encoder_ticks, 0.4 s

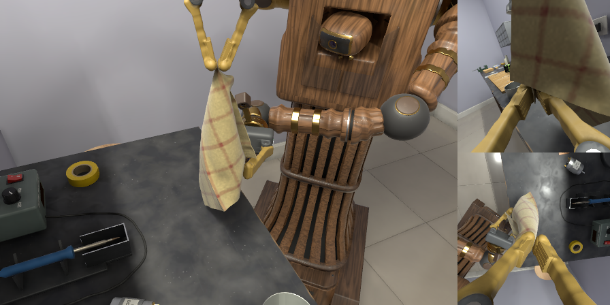R joints 146 -9 3 65 4 -73 162, 567 -154 1058, 13 -1 -99, 42 -90 7, 0. L joints 61 -13 84 72 -34 99 95, 543 -115 855, 98 18 11, 18 -98 -2, 1. Torso joints 274. Camera 997 23 1261, -74 -27 -62, -36 93 2
3714,1951,2085,2784,2090,1223,3887,0,2740,1904,3009,2869,1665,3177,3134,1,274

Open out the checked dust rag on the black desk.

3700,1966,2108,2780,2031,1269,3707,3,2762,1965,3029,2976,1720,3142,3081,0,274
